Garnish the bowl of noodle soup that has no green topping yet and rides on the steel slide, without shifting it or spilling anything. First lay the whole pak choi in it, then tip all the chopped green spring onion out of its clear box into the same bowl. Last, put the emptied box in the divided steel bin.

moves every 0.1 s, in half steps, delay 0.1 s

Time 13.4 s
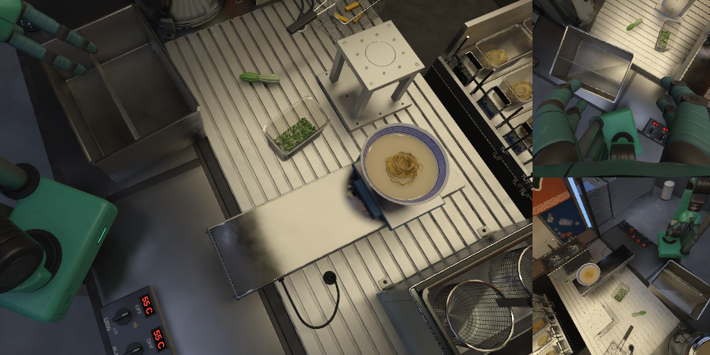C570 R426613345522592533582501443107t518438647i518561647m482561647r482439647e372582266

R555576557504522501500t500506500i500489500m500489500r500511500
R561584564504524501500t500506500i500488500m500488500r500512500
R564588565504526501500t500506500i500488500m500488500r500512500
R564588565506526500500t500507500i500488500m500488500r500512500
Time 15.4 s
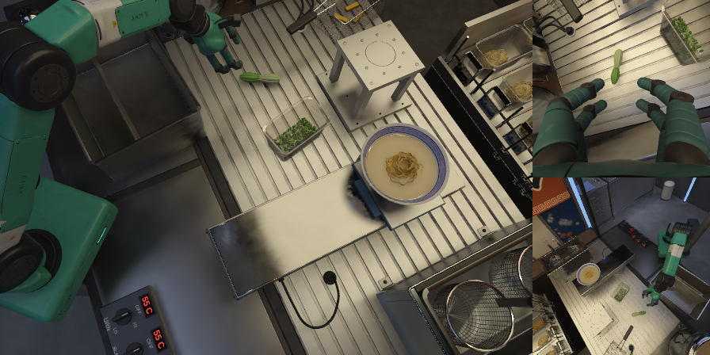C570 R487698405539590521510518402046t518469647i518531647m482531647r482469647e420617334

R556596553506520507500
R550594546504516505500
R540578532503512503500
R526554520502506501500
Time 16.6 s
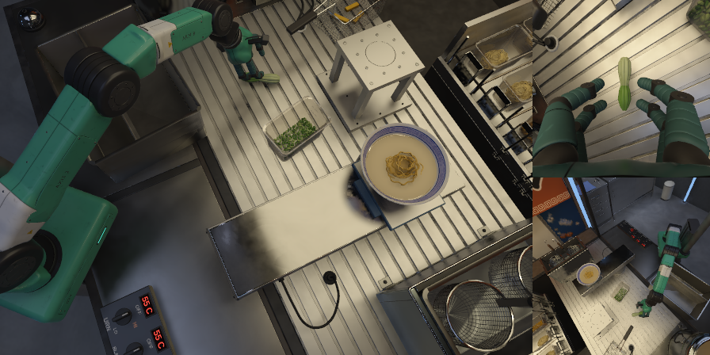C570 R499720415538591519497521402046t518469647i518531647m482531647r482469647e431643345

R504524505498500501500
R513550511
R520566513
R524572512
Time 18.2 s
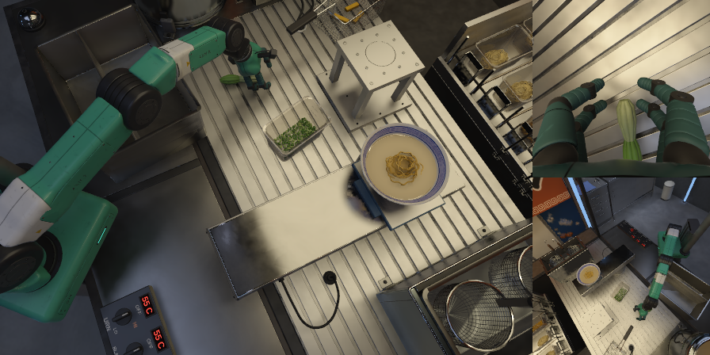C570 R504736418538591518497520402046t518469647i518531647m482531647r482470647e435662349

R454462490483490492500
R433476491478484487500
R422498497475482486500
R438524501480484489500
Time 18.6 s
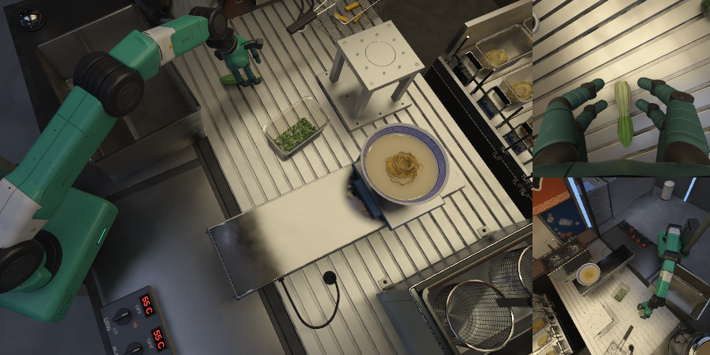C570 R493732417543590510507508401046t518469647i518531647m482530647r482470647e427649351

R465538501485488492500
R492542500
R504532501495498497500
R504518501
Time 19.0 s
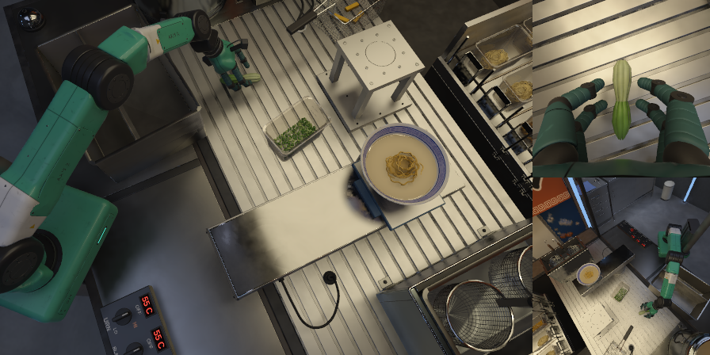C570 R489739417546589506513500401046t518469647i518531647m482530647r482470647e425652354

R502506501500500500500
hold
hold
hold
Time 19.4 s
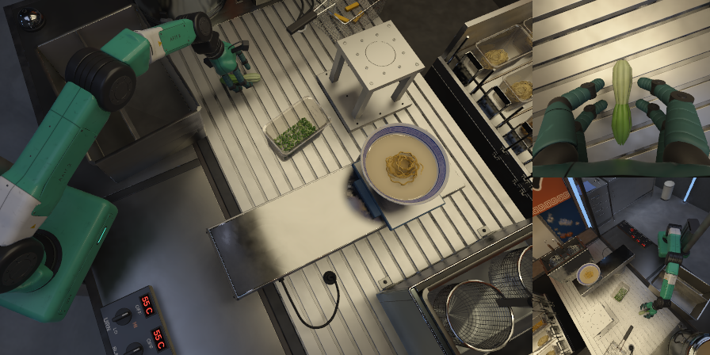C570 R489739417546589506513500401046t518469647i518531647m482530647r482470647e425653354

Rt500505500i500495500m500495500r500505500
hold
Rt500505500i500495500m500495500r500505500
Rt500505500i500495500m500495500r500505500
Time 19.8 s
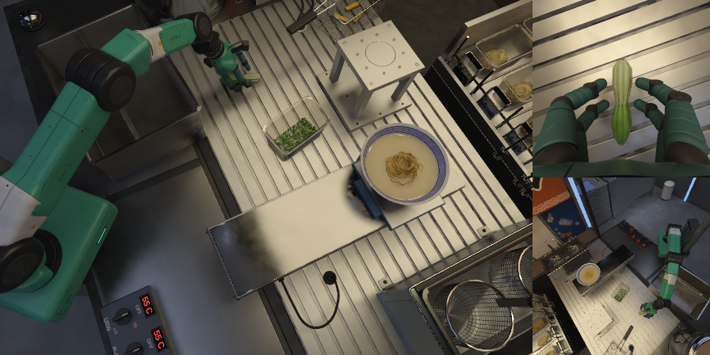C570 R489739417546589506513500401037t518474647i518526647m482526647r482474647e425653354

Rt500505500i500495500m500495500r500505500
Rt500505500i500495500m500495500r500505500
Rt500505500i500495500m500500499r500501500
Rt500505500i500495500m500501500r500500499
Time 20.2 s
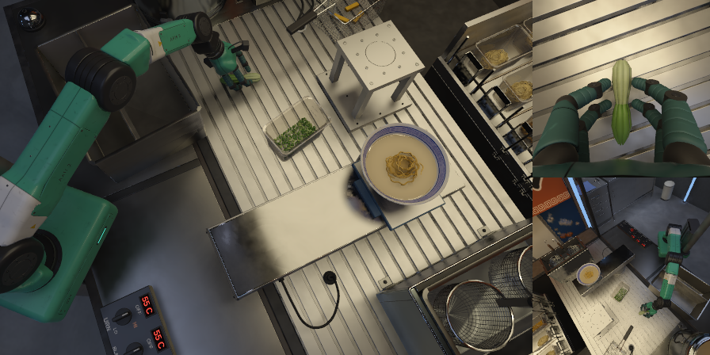C570 R489739417546589506513500401027t518480647i518522647m482523647r482477647e425653354

Rt500501499i500498499m500498499r500502499
Rt500505498i500491497m500489497r500511497
hold
Rt500506498i500490497r500511497
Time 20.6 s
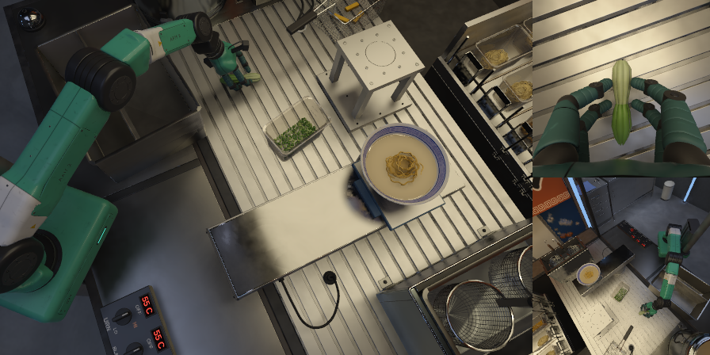C570 R489739417546589506513500401023t518481646i518520646m482522646r482478646e425653354

Rt500506498i500490497m500489497r500512497
Rt500507497i500489496m500487496r500513496
Ri500488496m500486496r500514496
Rt500508497i500487495m500485495r500516494
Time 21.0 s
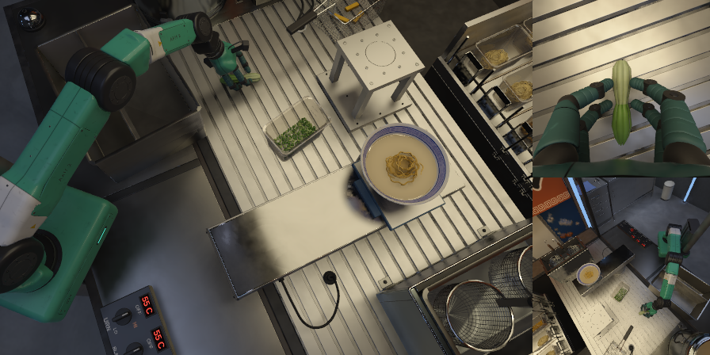C570 R489739417546589506513500401021t518483645i518519646m482522646r482478646e425653354

Rt500508497i500486495m500483494r500517494
Rt500509497i500485495m500482494r500519494
Rt500510496i500484494m500481493r500520493
R500498500t500511496i500483494m500480493r500521492
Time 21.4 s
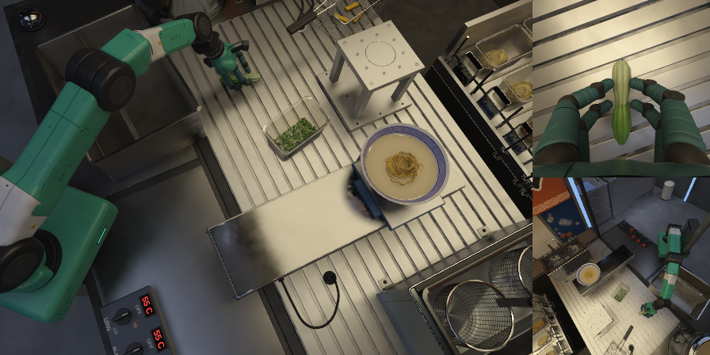C570 R489739417546589506513500401019t519483645i518519646m482522646r482479646e425653354

R498486499
R499468496
R508438483499498498500t500509497m500479493r500522492
R520416467501498498500m500479492
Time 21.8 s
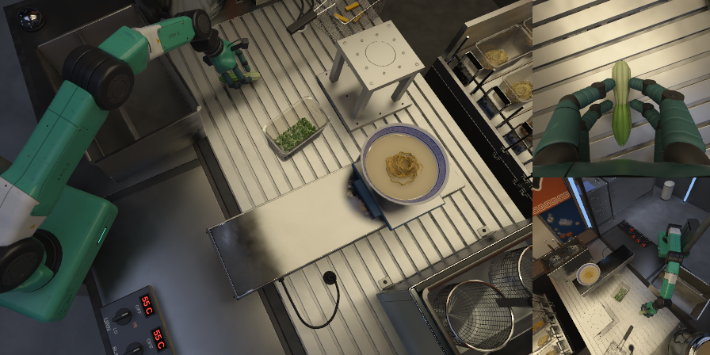C570 R489734416546588506513500401018t519485645i518518646m482521646r482479646e424649352

R542410449501496498500
R557420436501496498500
R571430426501494496500
R575436425501494496500
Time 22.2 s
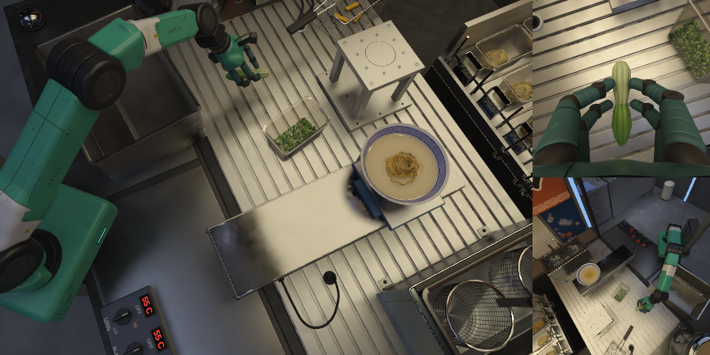C570 R499718405548587509516501401018t519485645i518518646m482521646r482479646e428634343

R574440423501496496500
R576438423501496496500
R574438423501496498500
R573436426501496498500
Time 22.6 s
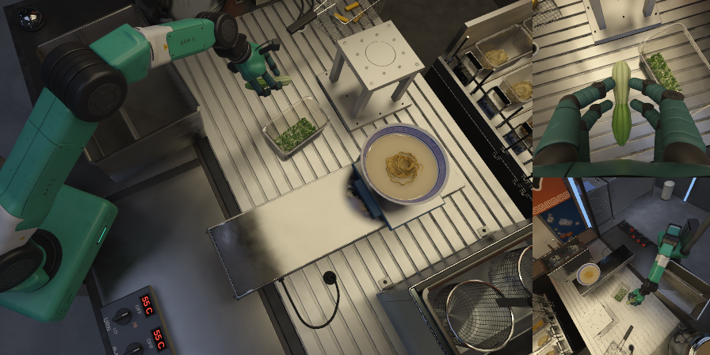C570 R514706389550586511519501402017t519485645i518518646m482521646r482479646e433625332

R573436426501496498500
R573434426501496496500
R575436425501494496500
R575436425501494496500
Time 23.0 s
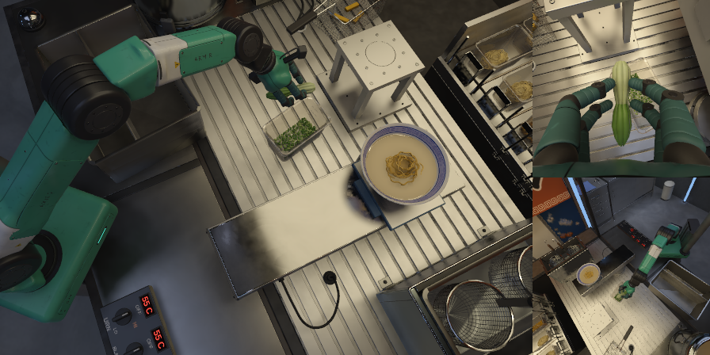C570 R528693375552585513523502403017t519485645i518518646m482521646r482479646e438621321

R575440425501494498500
R577440425501494496500
R576442423502492493500
R578442420502492491500
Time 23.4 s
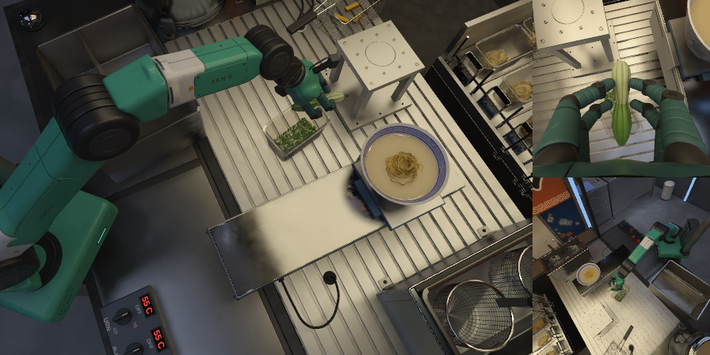C570 R543681360553583516527502404017t519485645i518518646m482521646r482479646e444620312

R576444421504492491500
R578448422505490488500
R578450420506490484500
R579452418507490479500
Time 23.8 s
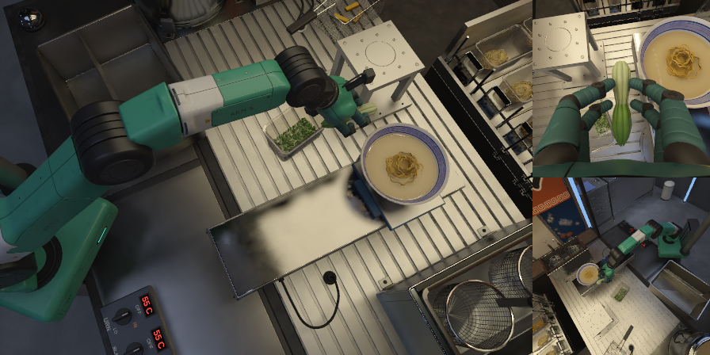C570 R558671344558578522534502406017t519485645i518518646m482521646r482479646e451623302

R578460420506490478500
R573472428507490479500
R556490449506492484500
R538504471
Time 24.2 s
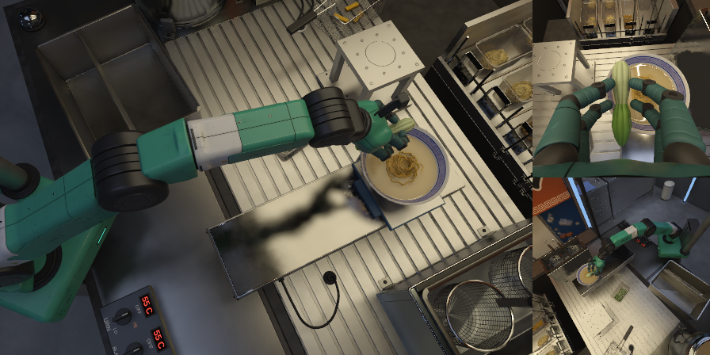C570 R572665330566569529540501408017t519485645i518518646m482521646r482479646e457627293

R517508493503498495500
R506508500
R502504501
hold
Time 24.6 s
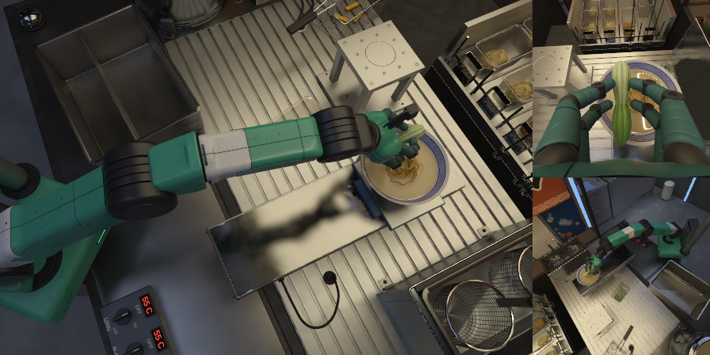C570 R574666329567567531541501409017t519485645i518518646m482521646r482479646e458629292

hold
R500500500
hold
R501502502t499508497i501483493m501479491r501521492
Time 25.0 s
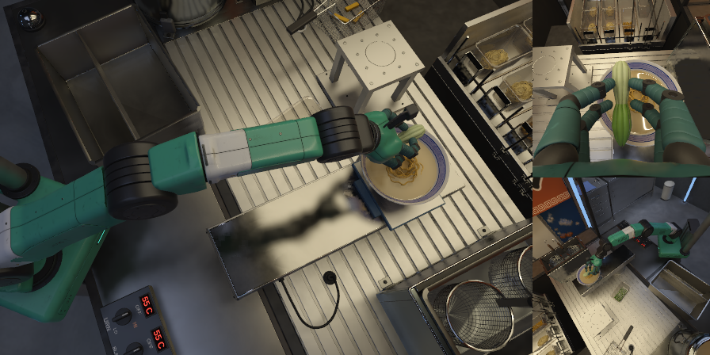C570 R574666329567567531541501409017t519485645i518518646m482521646r482479646e458629292

R504510505
R511524509499500498500
R515538510
R517544510
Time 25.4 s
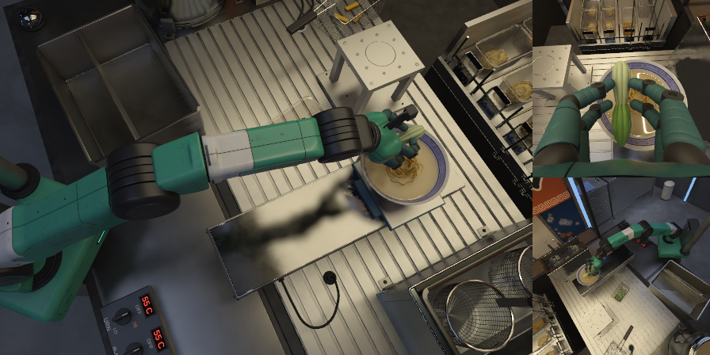C570 R576670331568567531541501409018t518484645i518518646m482521646r482479646e460632293

R515538508
R512530507
R510522506
R507516504
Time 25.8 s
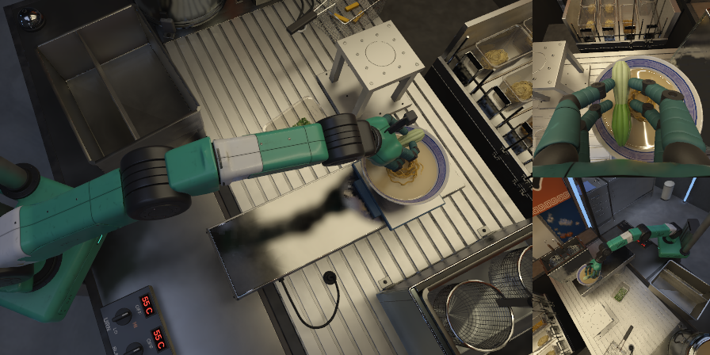C570 R578677332568567531541501409018t518484645i518518646m482521646r482479646e462638294

hold
R500502500
hold
hold
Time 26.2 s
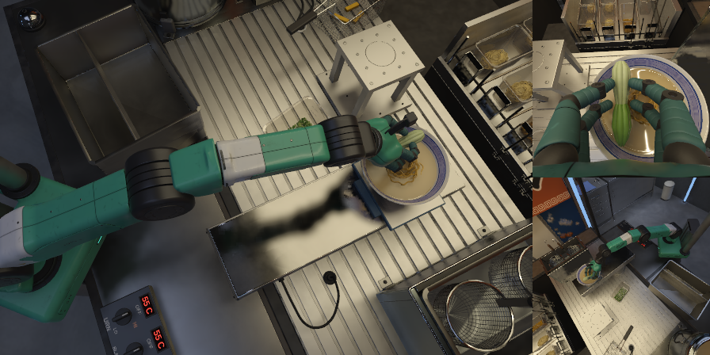C570 R579678332568567531541501409018t518484645i518518646m482521646r482479646e463639295

Rt500506498i501488495m501484494r501516494
Rt500502500i500496499m500494499r500506499
Rt500499500i500501500m500501500r500499500
Rt500497500i500503500m500503500r500497500
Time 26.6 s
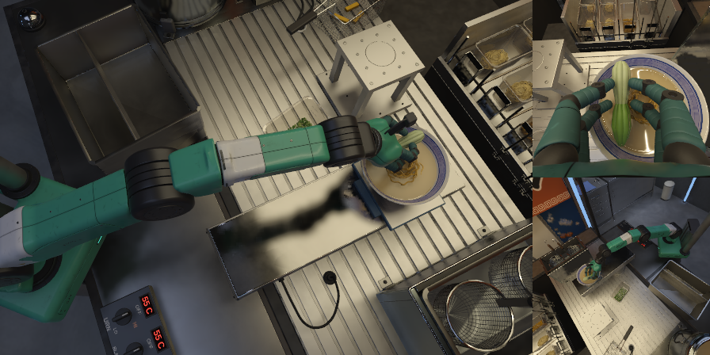C570 R579678332568567531541501409019t518483646i518518646m482522647r482477647e463639295

Rt500495500i500505500m500504500r500496500
Rt500490500i500509500m500507499r500493499
Rm500504500r500493499
Rt500494500r500496499
